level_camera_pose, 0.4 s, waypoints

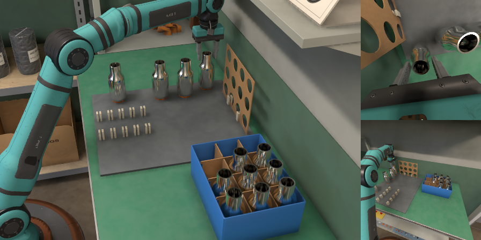R 104 782 1492, 0 100 0, -97 0 -26, 54. Base. Camera 937, 0 59 81, 100 0 0
R526696623500600500403500474054 B500500500

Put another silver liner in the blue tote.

R526696623500600500403500474030
